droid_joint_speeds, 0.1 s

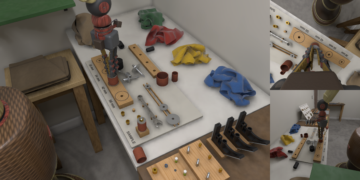R joints -7 8 31 106 0 34 153, 509 58 103, 0 0 -100, -55 84 0, 12. Torso joints 250. Base. Camera 310 -681 705, 27 67 -69, 90 -43 -7

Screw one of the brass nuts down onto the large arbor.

[0.02, -0.03, 0.00, 0.02, 0.05, -0.02, 0.21, 0.85, 0.000, 0.000, 0.000, 0.00]
